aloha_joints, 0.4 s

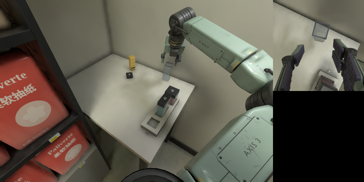R joints 45 106 -79 91 -90 81 41, 855 40 176, 42 6 -90, 14 -99 0, 61. Torso joints 618. Base. Head 18 45. Camera 233 26 531, 68 22 -70, 31 -95 0
[0.784, 1.854, -1.379, 1.583, -1.565, 1.415, 0.711, 0.51, 0.618, 0.000, 0.000, 0.000, 0.318, 0.777]

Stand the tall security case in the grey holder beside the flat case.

[0.629, 1.864, -1.475, 1.370, -1.637, 1.420, 0.856, 0.51, 0.618, 0.000, 0.000, 0.000, 0.319, 0.776]
